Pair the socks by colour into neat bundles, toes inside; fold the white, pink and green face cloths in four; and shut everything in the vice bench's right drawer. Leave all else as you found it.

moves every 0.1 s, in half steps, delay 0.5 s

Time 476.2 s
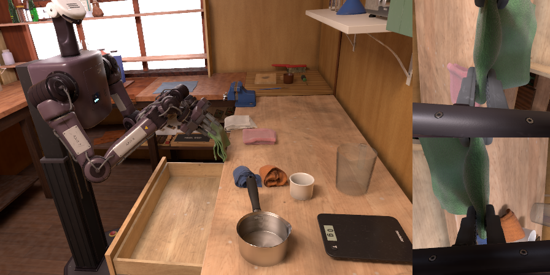C525 R498629534573568502568427489011e390634490 L502629555568568474432572511012e400638613

hold
R496498499
R497498499
L496498501
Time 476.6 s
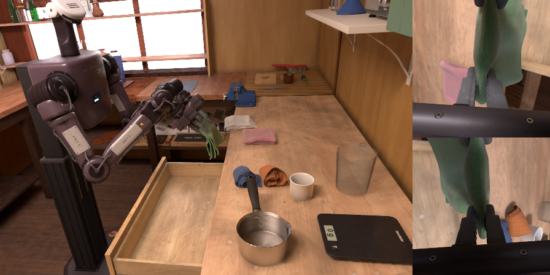C525 R490626535569573503572432488011e389635490 L494626557564573475428568512012e398638613

hold
hold
hold
B500496500
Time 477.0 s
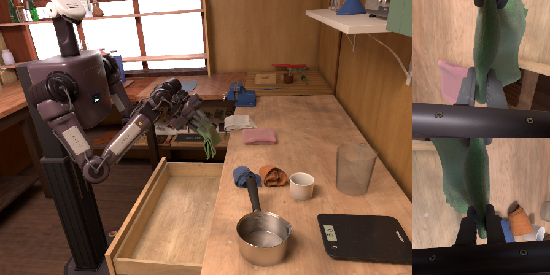C525 R489626535568573503573432488011e389635490 L493626557564573475428568513012e398638614

B500487500
B500477500
L497498491501498502500 B500468500
B500460500
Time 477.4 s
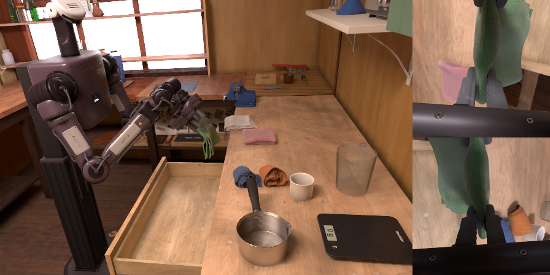C525 R489626535568573503573432488011e389635490 L493626557564573475428568513012e398638614

B500452500
B500446500
B500442500
B500439500
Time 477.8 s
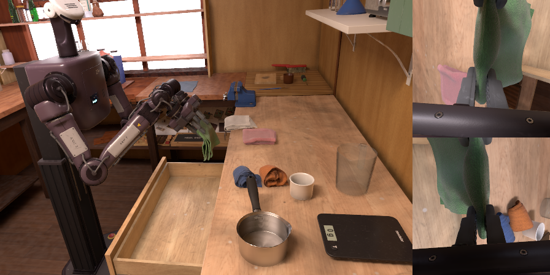C525 R488626529568573503573432488011e388635485 L492626551564573475427568512012e397638609

B500437500
B500437500
B500438500
B500441500
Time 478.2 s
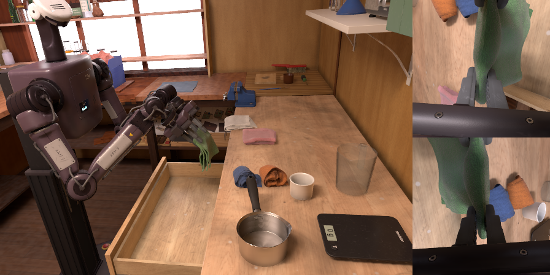C525 R485626506568573503573432488011e385635464 L489626528564573475427567512012e395638589

B500445500
B500450500
B500456500
B500464500
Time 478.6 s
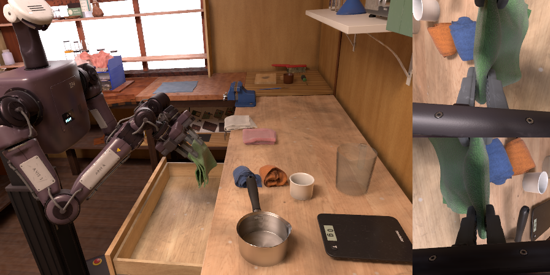C525 R481626478568573503573432488011e381635437 L485626500564573475427567512012e391638561

B500473500
B500482500
B500492500
hold
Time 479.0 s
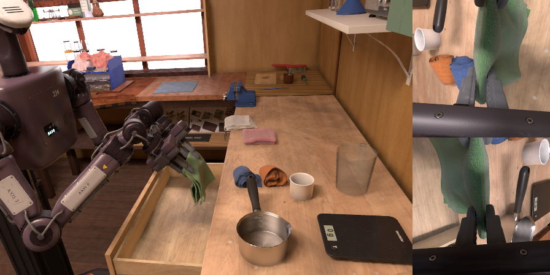C525 R477626452568573503573432488011e377635408 L481626474564573475427567512012e387638532

hold
hold
hold
hold
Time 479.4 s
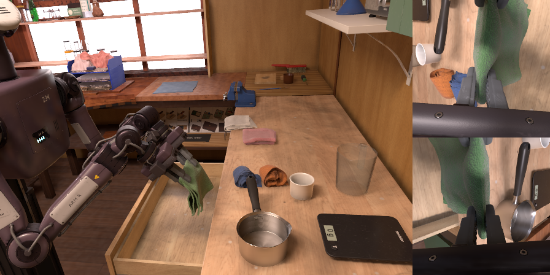C525 R476626443568573503573432488011e376635399 L480626465564573475427567512012e385638523

hold
hold
hold
R499504496 L499504496
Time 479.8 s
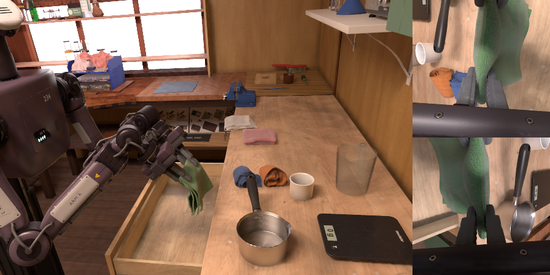C525 R476626444568573503573432488011e376635399 L480626466564573475427567512012e385638523

R499512492 L499512492
R501524485501500502500 L501524485
R503534478 L501534478501500502500
R502538476499500503500 L502538476501500504500
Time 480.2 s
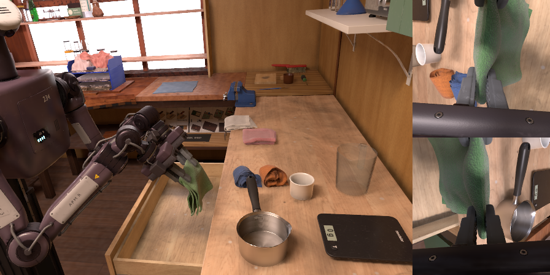C525 R476626444568573503573432488011e376635399 L480626466564573475427567512012e386638523

R503540478499500504500 L501540478
R503542480 L501540480499500504500
R505542483501502504500 L502542482
R505544485 L503542486501500504500
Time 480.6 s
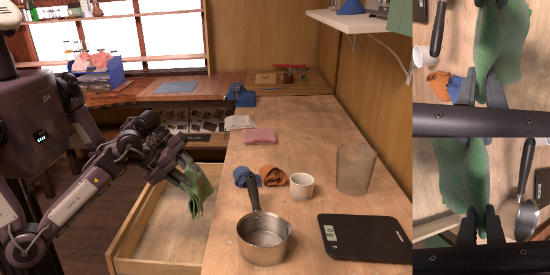C525 R477631441568573503573433488011e372637400 L481632463563573475427567512012e386638525

R505544490499500504500 L505544490501500504500
R506544494499500504500 L506544494499500504500
R508544497501500504500 L507544495500500506500
R506544498501500504500 L506544498
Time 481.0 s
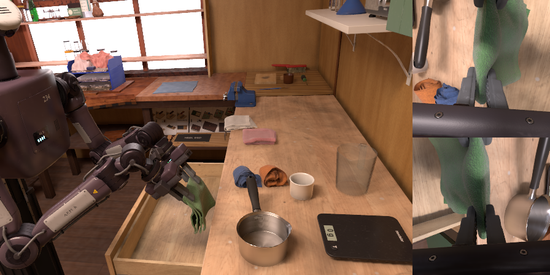C525 R478640437566575503575434488011e367638402 L482640458562575476425565512012e386638525

R506544498500500506500 L506544500502500506500
R506546500 L506546500
R508544499 L508544499
R508544499501500502500e501500519 L506544500499500503500
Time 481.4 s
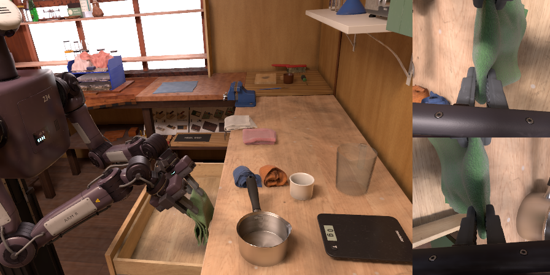C525 R480651434564577504576437487011e364640405 L484651456559577476423563512012e385638524

R508542499 L506542500e496500482
R504530501 L506532500e499500485
R502516499 L503518501e504500492
R500506500 L500504500e504500494
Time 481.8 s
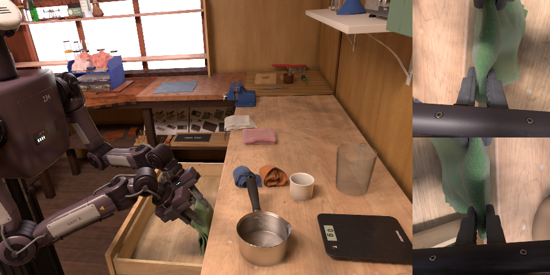C525 R482662434562578504578439487011e363640407 L486662456558578477422561513012e385639523

L498500501
R498498501 L498498501501500502500
hold
hold
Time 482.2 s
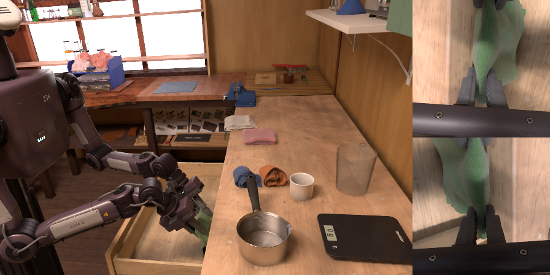C525 R484669434562579504578439487011e363640409 L488669456557579476421561513012e384639521

hold
hold
hold
hold
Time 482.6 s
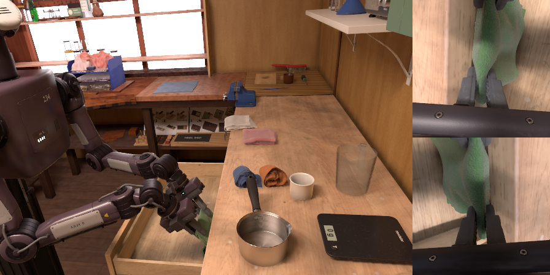C525 R484669434562579504578439487011e363640409 L488669456557579476421560513012e384639521

hold
R494500500 L494500500
R487500500 L488500502
R480502503 L478502504
